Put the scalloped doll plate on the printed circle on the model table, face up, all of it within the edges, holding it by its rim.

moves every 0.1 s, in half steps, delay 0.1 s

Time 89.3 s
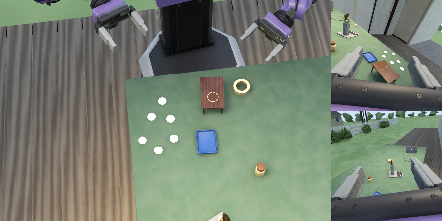C563 R462822469556507418419488443094e381870556 L553874492432507427427483566094e642851595

hold
R499518494504502501500
R500546486510504503494
R501580474517508506500
R501608464523510507497
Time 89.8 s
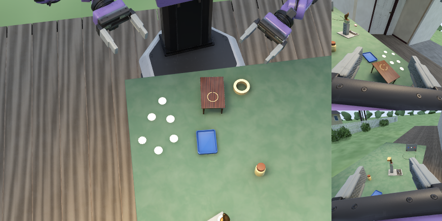C563 R462825467555510417418489444088e381870556 L553874492432507427427483566094e642851595

R503628457527512509500
R502640455532512510497
R502646453532512510500
R502648453532512510496
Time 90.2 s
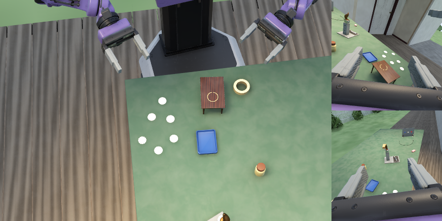C563 R463845461549524417415493448082e381871557 L553874492432507427427483566094e642851595

R502646453532514510500
R502644455532514510497
R500646456532514512500
R500646456532512512496
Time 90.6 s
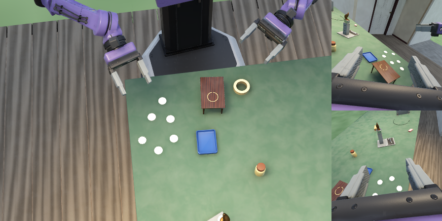C563 R463867453542541419412497453075e381870554 L553874492432507427427483566094e642851595

R500646456532512512500
R500646456532514510500
R500642456530514510500
R501638458530512510495
